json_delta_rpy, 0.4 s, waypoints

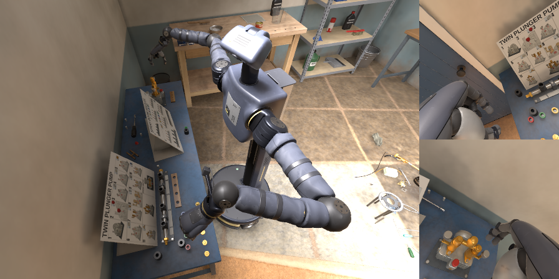R 328 -752 1116, 1 2 -100, 96 -29 0, 70, tips 15 4 124, 24 89 125, 6 89 125, -10 40 66, -21 39 60. L 450 401 1152, 0 0 -100, -100 0 0, 11, tips 15 -28 125, 15 -65 126, 6 -43 74, -10 -40 66, -21 -39 60. Base. Camera 453 619 1860, -21 -60 -77, -93 37 -4

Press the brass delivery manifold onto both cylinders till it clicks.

{"right": {"position": {"x": -54.2, "y": 8.6, "z": 27.3}, "rotation": {"roll": 0.3, "pitch": 0.2, "yaw": 0.2}, "thumb": {"thumb_x": 0.1, "thumb_y": 0.0, "thumb_z": 0.0}, "index": {"index_x": 0.0, "index_y": -0.2, "index_z": 0.0}, "middle": {"middle_x": 0.0, "middle_y": 0.2, "middle_z": 0.0}, "ring": {"ring_x": 0.0, "ring_y": 0.0, "ring_z": 0.1}, "little": {"little_x": -0.4, "little_y": -0.7, "little_z": -0.3}}, "left": {"position": {"x": 0.6, "y": 0.0, "z": -0.2}, "thumb": {"thumb_x": -0.1, "thumb_y": 0.1, "thumb_z": 0.0}, "index": {"index_x": -0.1, "index_y": 0.3, "index_z": -0.1}, "middle": {"middle_x": -0.1, "middle_y": -0.1, "middle_z": 0.1}, "ring": {"ring_x": 0.0, "ring_y": 0.0, "ring_z": 0.1}, "little": {"little_x": 0.2, "little_y": 0.0, "little_z": 0.1}}}
